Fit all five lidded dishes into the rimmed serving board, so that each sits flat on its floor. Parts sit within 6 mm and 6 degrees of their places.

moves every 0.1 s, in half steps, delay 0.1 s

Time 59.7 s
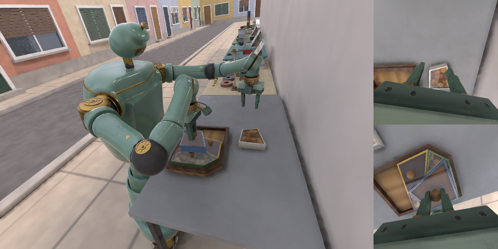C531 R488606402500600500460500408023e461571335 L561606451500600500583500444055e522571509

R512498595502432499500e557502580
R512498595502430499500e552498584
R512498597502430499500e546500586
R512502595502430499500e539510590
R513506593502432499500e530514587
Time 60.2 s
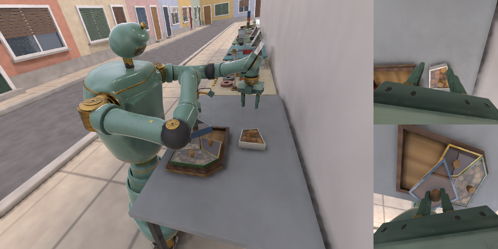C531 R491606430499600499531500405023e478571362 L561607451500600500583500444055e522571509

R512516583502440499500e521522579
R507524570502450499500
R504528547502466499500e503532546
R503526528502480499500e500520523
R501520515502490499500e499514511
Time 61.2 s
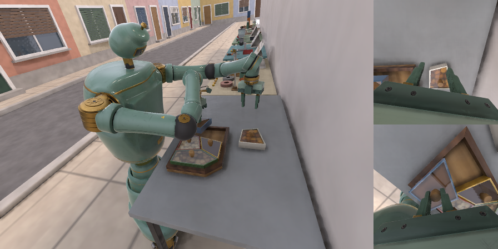C531 R493615447500600500568500427023e481579378 L561606451500600500583500444055e522571509

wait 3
R497500497502500499500
R496504493
R496508493
R497508499
R498510501
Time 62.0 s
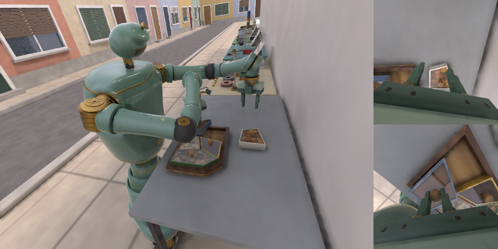C531 R493617446500600501568501426023e481580377 L561607451500600500583500444055e522571510

R500514500
R500522500
R496528501
R493526504
R488522508
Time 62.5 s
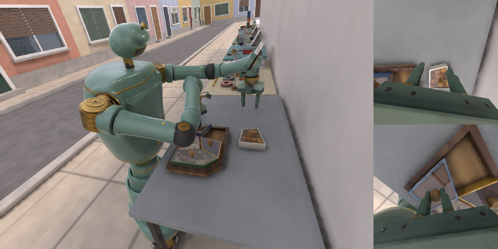C531 R492623446500600500568500426023e479587377 L561607451500600500583500444055e522571509

R490516508
R497510503
R500504500
hold
R500502500500500500500
hold
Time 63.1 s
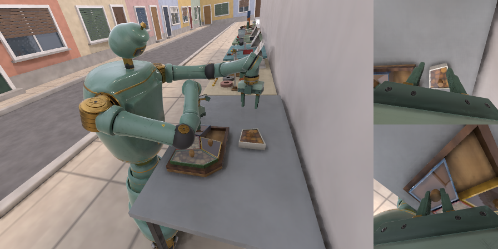C531 R491626447500600500568500426023e478588378 L561606451500600500583500444055e522571510

R500504500500500500532
hold
hold
hold
R497498499
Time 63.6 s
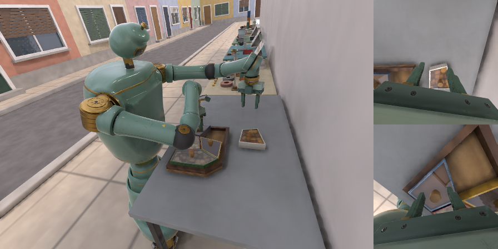C531 R491626448500600500568500426055e478589378 L561607451500600500583500444055e522571509

hold
hold
hold
R500482500 L494508483
R499462498 L492516465
R497442491500502500500e511454490 L487524443
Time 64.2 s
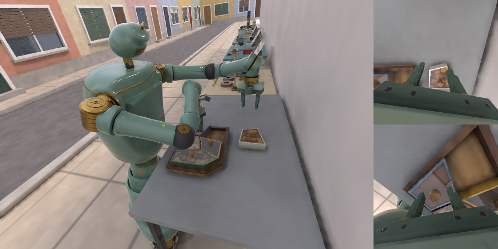C531 R491625447500600500568500426055e479588378 L561607450500600500583500444055e522571509

R497432478500506500500 L484528427
R495440449500512500500 L480528422
R491454418500518500500 L482524424
R490470404501522502500 L486516435
R490480398501524502500e465482404 L486510448
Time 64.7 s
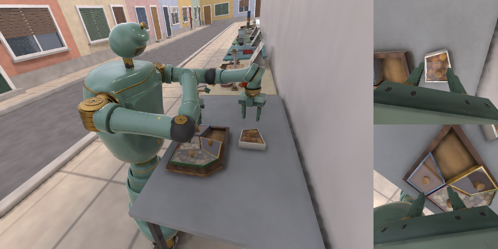C531 R490610437501600500561500421055e480574367 L557614432500600500583500444055e521574493

R490488398499522503500e457492407 L490504465
R490494398498522501500 L494502477
R490498396498524501500 L496500489
R490500396499524503500
R490500396499524503500 L500498500
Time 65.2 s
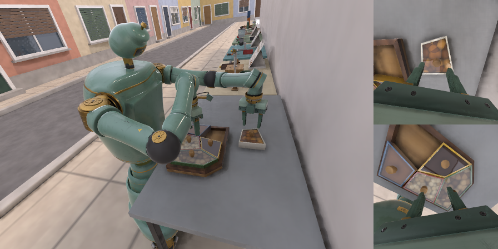C531 R488607409501600501543500410055e467571341 L555616423500600500583500444055e520575485

R490500396498524501500e423504429
R490500396498524501500e421508436
R490500398498522501500
R492502410498520501500
R493500424498518501500
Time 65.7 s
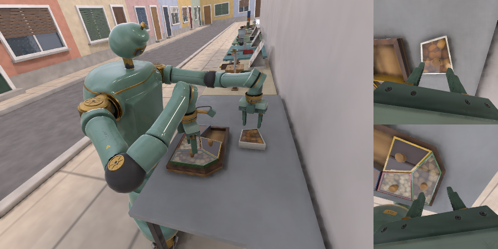C531 R486607378500600501521501402055e443571321 L555616422500600500583500444055e520575485

R494500445498512501500
R496500463500508500500
R498500482
hold
hold
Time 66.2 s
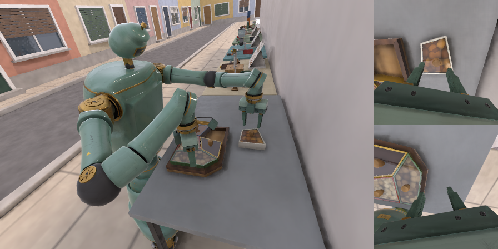C531 R485607368500600501512501401055e436571317 L555616423500600500583500444055e520575485

hold
hold
L499510498
L499524498
L499538498
L499542498
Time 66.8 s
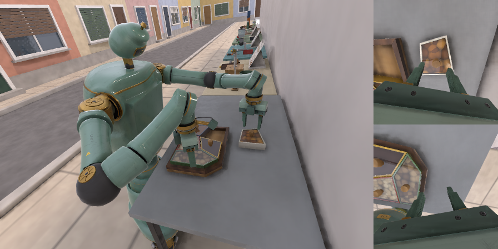C531 R485607367500600500512500401055e436571317 L555619422500600500583500444055e519576484

L499538498
L498532501
L498522501
L500512500
L500504500
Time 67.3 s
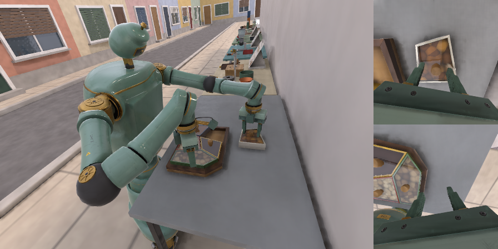C531 R485607368500600500512500401055e436571317 L555628422500600500583500444055e518581484

hold
hold
L498498501500500500460
L498498501500500500460
L500498500500500500460
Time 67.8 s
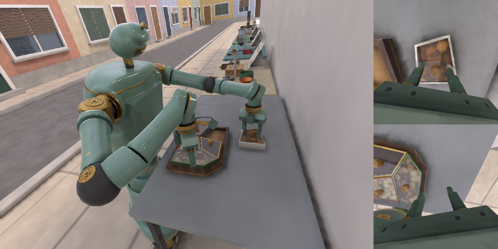C531 R485607368500600500512500401055e436571317 L555629422500600500583500444047e518582484

L500500500500500500477
hold
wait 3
L498484501
L494466502
L483448506500502500500
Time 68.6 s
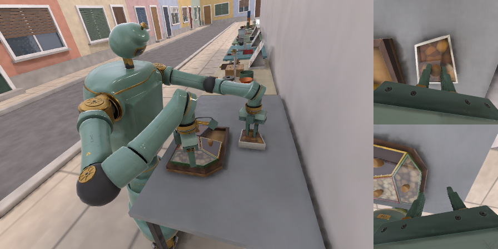C531 R485607367500600500512500401055e436571317 L555628422500600500583500444023e518581484

L465438508500506500500
L446442514500508500500
L428454518500510500500e511486543
L417468522501512502500
L410480522501514502500
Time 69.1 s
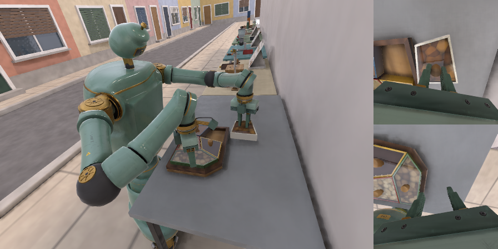C531 R485607367500600501512500401055e436571317 L544615425501600499580499440023e521576492

L411490524501514502500
L411496524501514502500
L419498522501514502500
L432500517501512502500e498504513
L448500514501508502500
